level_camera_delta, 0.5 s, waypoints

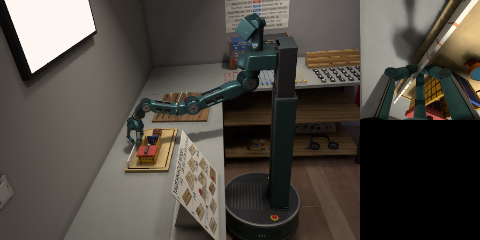R -360 940 1470, -8 98 -17, 99 6 -11, 2, tips 0 -14 153, 6 4 150, -6 3 152. Base. Camera 992, -6 48 87, 99 11 0

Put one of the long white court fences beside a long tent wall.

R500511500500500500498t500515492i486492490m517490488 B500500500
